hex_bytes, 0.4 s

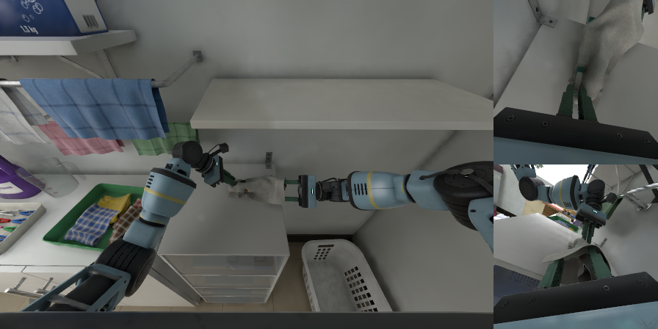R 117 467 367, -100 0 3, 2 -66 75, 45. L -57 476 421, 59 79 16, 15 9 -98, 10. Base. Head 0 43. Camera 1397, 0 68 73, 100 0 0

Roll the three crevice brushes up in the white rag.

8008008008008008009807A28027BA800800800F35800800800800800
